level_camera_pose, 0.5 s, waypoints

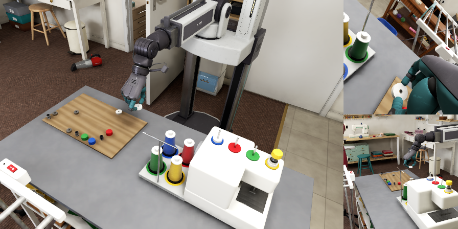R -96 608 740, 5 99 11, -45 12 -89, 8, tips 18 27 105, 18 67 105, 7 33 72, -8 29 66, -17 31 58. Base. Camera 798, 4 65 76, 100 -6 0
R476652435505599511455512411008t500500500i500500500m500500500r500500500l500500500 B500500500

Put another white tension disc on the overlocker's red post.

R518638414501599512483512402000t500503498i501495498r500500499l501500500
